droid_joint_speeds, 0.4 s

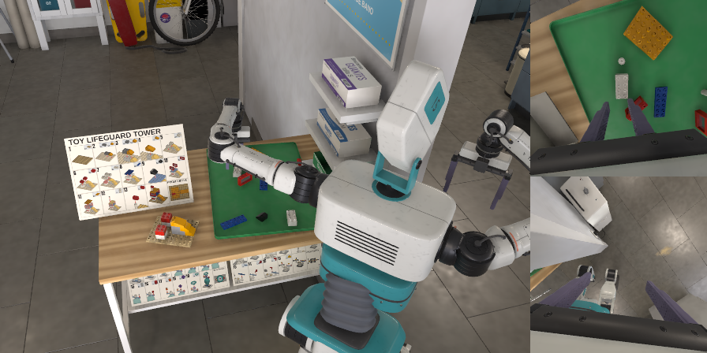R joints 107 42 -65 116 -61 115 -97, 330 -174 303, 0 0 -100, 0 -100 0, 128. L joints 69 93 -76 67 -85 91 10, 293 680 65, -10 -8 -99, 59 -81 1, 42. Torso joints 263. Base. Camera -912 -221 1246, 65 41 -64, 54 -84 2

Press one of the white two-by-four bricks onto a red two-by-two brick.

[0.00, 0.00, 0.00, 0.00, 0.00, 0.00, 0.00, 0.00, 0.02, -0.28, 0.05, -0.33, -0.12, 0.04, -0.32, 0.67, 0.000, 0.000, 0.000, 0.000]
